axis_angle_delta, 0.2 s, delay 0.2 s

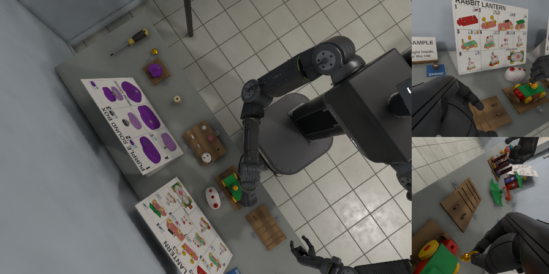R 510 45 864, 37 -5 -93, 11 99 0, 0, tips 11 37 104, 15 43 105, 5 38 53, -8 36 47, -18 35 42. L 435 286 927, -24 -72 -65, -97 14 20, 21, tips 13 -16 105, 13 -63 106, 5 -36 62, -9 -34 55, -18 -33 50. Base. Camera 559 -168 2058, -5 -7 -100, -82 57 1

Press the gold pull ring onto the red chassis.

right position: 0.3 2.0 -3.1; rotation: 0.22 -0.78 -0.59 0.8; thumb: 0.2 0.8 -0.3; index: 0.1 -0.9 -0.3; middle: 0.0 0.0 0.0; ring: 0.0 0.0 0.0; little: 0.1 -0.1 0.1
left position: 0.0 0.0 0.0; thumb: 0.0 0.0 0.0; index: 0.0 0.1 0.0; middle: 0.0 0.0 0.0; little: 0.0 0.0 0.0
base: 0.0 0.0 0.0
